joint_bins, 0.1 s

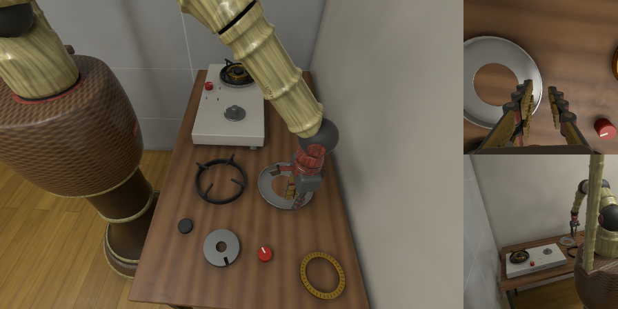R joints 21 59 25 57 0 39 -21, 702 -257 865, 0 0 -100, 0 -100 0, 24. Torso joints 410. Base. Camera 511 -588 1501, 2 64 -77, 100 -6 -3

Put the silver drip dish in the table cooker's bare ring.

128 130 128 127 128 128 128 46 128 128 128 128
